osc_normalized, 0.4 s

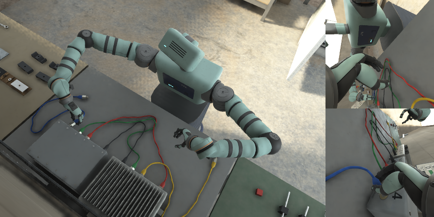R 569 -329 55, 31 1 -95, 0 100 1, 14, tips 13 26 104, 20 52 105, 5 51 105. L 420 155 156, 29 -44 -85, 84 54 0, 34, tips 13 -16 104, 20 -62 105, 5 -63 105. Base. Camera 877 270 1141, -49 -22 -85, -54 84 9

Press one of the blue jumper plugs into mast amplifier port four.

[-0.002, 0.008, 0.001, 0.014, 0.161, 0.207, 0.99, 0.000, 0.000, 0.000, 0.000, 0.000, 0.000, 0.000, 0.000, 0.000, 0.000, 0.000, 0.000, 0.000, 0.000, 0.000, 0.14, 0.000, 0.000, 0.000, 0.000, 0.000, 0.000, 0.000, 0.000, 0.000, 0.000, 0.000, 0.000]
